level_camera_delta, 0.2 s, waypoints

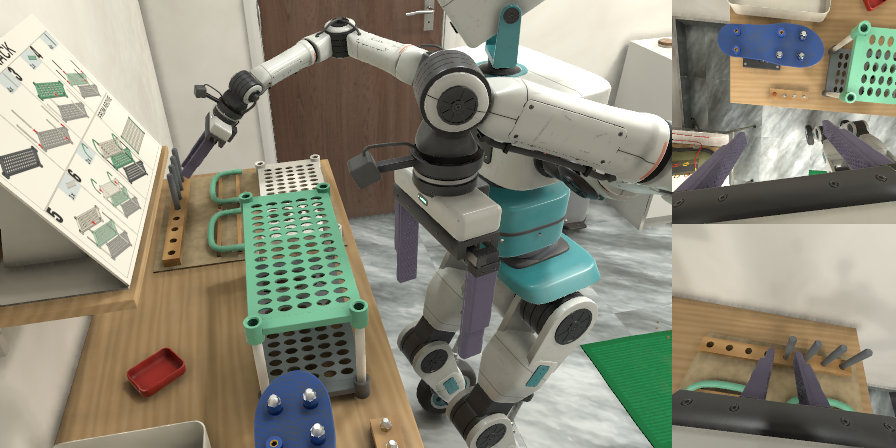R -408 638 1226, -66 74 -12, -19 -1 98, 32. L 94 441 476, 0 100 0, -39 0 92, 128. Base. Camera 786, -3 56 83, 100 5 0

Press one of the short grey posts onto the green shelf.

R484506509498502505500 L500500500 B500500500
